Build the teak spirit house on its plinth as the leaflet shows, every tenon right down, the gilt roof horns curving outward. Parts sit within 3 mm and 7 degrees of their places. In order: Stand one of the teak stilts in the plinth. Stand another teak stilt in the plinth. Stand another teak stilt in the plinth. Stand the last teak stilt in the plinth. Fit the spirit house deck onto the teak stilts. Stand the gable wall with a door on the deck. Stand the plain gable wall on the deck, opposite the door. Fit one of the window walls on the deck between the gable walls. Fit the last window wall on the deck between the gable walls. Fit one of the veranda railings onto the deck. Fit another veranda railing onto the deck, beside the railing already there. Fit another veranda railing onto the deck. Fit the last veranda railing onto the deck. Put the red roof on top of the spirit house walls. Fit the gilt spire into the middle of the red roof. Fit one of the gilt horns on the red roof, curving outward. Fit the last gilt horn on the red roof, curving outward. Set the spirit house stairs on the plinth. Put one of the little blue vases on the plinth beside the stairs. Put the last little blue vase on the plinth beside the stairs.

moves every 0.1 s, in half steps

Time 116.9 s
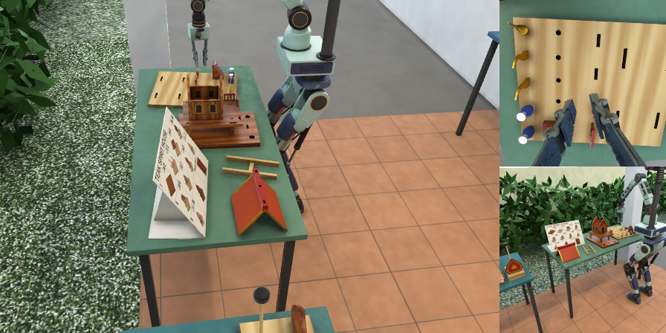C540 R446754749500600499403500474026e508622754

R458588569502546501500
R470582549502530501500
R485568526502516501500
R495540509
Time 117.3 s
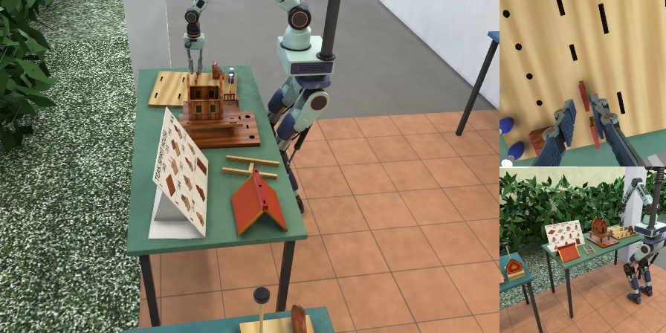C540 R439771760501600500400501499026e495634757

R497514500500500503500
hold
R501500498
hold
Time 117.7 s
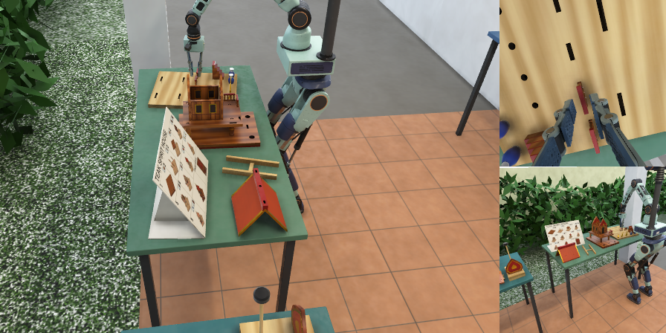C540 R439774760499600500400499500026e494635757

R500508500
R497520500
R497532500
R500538500
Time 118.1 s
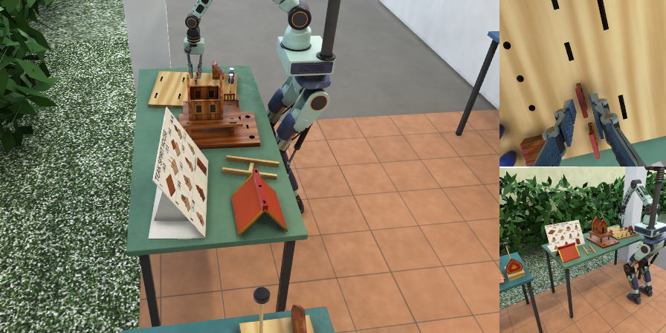C540 R439777760499600500400499500026e492638758

R502538501
R500532500502500501500
R500520500
R500508500
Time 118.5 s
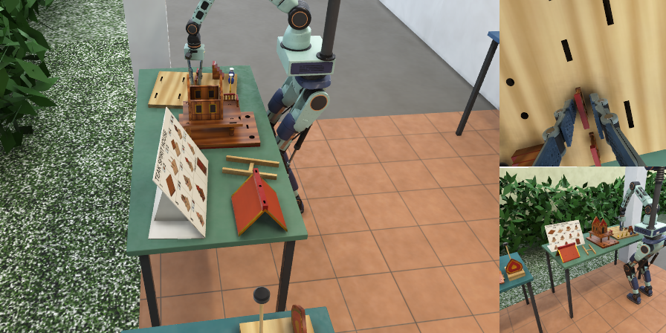C540 R439785760499600500400499500026e489642757

hold
hold
R500500500500500500474
hold
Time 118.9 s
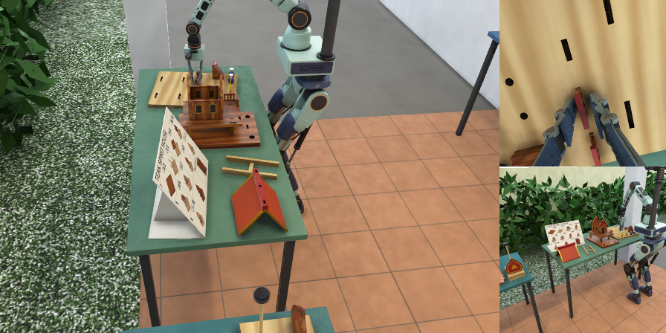C540 R439785760499600500400499500024e489642757

hold
hold
hold
hold
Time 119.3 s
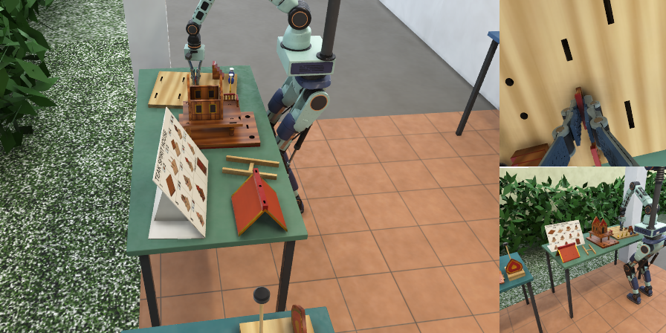C540 R439785760499600500400499500006e489642757

hold
R500492500
R500482500
R501468496
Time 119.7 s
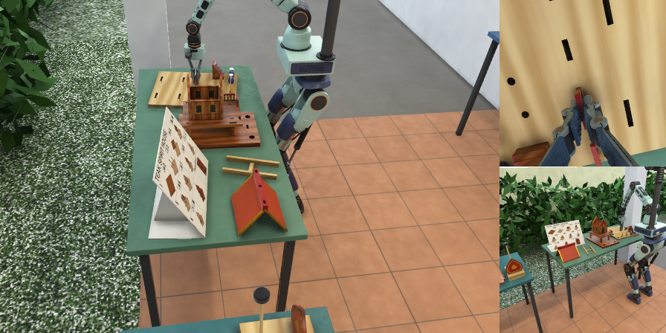C540 R439783760499600500400499500006e490641757

R502456489
R515446468
R529436443
R543432421
